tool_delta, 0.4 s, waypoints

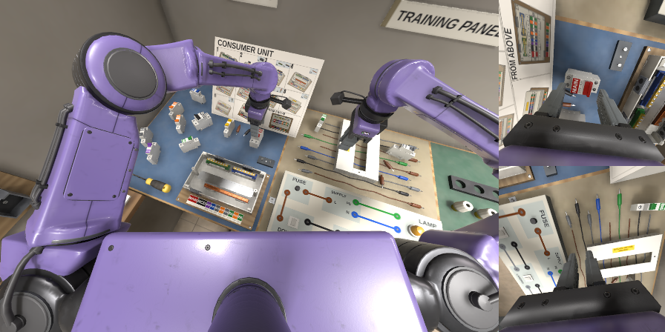R 296 430 290, 1 100 0, 36 0 93, 18. L 33 518 423, 0 100 0, -35 0 -94, 60. Base. Head 0 64. Camera 621, 0 90 44, 100 0 0

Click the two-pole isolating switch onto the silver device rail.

R499500500500500500500 L497500539500499502500 B500500500
